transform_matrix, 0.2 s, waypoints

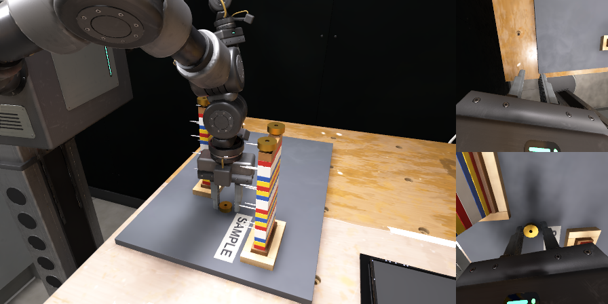R 500 -134 33, 0 0 -100, 100 0 0, 36. L 425 348 219, 27 -13 -95, -44 -90 0, 29. Base. Camera 612 -628 436, -19 86 -48, 98 21 -1
right matrix: -0.003 1.000 -0.001 0.500 1.000 0.003 0.002 -0.134 0.002 -0.001 -1.000 0.033; gripper: 0.036
left matrix: 0.858 -0.437 0.268 0.425 -0.418 -0.899 -0.128 0.348 0.297 -0.003 -0.955 0.219; gripper: 0.029
base: 0.000 0.000 0.000

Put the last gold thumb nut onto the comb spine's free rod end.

right matrix: 0.001 1.000 0.001 0.500 1.000 -0.001 0.001 -0.134 0.001 0.001 -1.000 0.032; gripper: 0.017
left matrix: 0.858 -0.437 0.268 0.425 -0.418 -0.899 -0.128 0.348 0.297 -0.002 -0.955 0.219
